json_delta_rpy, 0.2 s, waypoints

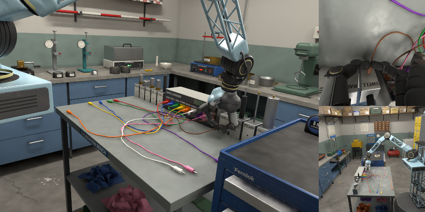R 750 -283 885, 14 22 -97, 5 97 23, 0, tips 0 -15 159, 30 117 164, 0 8 160, -30 118 163. Base. Camera -105 -686 1242, 74 61 -29, 65 -76 6

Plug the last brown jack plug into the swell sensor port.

{"arm": {"position": {"x": 9.3, "y": -1.3, "z": 0.8}, "rotation": {"roll": -0.1, "pitch": 0.2, "yaw": 0.3}, "thumb": {"thumb_x": 0.0, "thumb_y": 2.3, "thumb_z": -1.6}, "index": {"index_x": 0.0, "index_y": 3.5, "index_z": -2.5}, "middle": {"middle_x": 0.0, "middle_y": -1.7, "middle_z": -0.6}, "ring": {"ring_x": 0.0, "ring_y": 0.1, "ring_z": -0.1}}, "base": {"forward": 0.5, "left": 0.0, "turn_left": 0.0}}
